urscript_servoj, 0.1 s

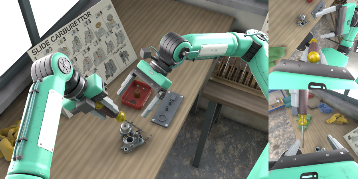R joints 83 48 -62 116 -75 60 -12, 532 -61 254, 16 78 -60, 98 -19 2, 100. L joints 120 28 -99 84 149 -92 14, 530 49 328, -41 -39 -83, -57 -60 56, 31. Torso joints 503. Base. Camera 139 433 1053, 40 -51 -76, -79 -61 -1
servoj([1.4444, 0.8312, -1.0766, 2.0305, -1.3114, 1.0518, -0.2033]) # right
rq_move(23) # right
servoj([2.0883, 0.4882, -1.7218, 1.4575, 2.5967, -1.6035, 0.2517]) # left
rq_move(184) # left
set_torso([0.503])
set_base([0.000, 0.000, 0.0000])

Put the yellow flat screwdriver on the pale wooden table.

servoj([1.4856, 0.7894, -1.0752, 1.9925, -1.2711, 1.1136, -0.2198]) # right
rq_move(22) # right
servoj([2.0472, 0.5565, -1.6594, 1.5253, 2.5666, -1.5199, 0.4149]) # left
rq_move(255) # left
set_base([0.000, 0.000, 0.0003])
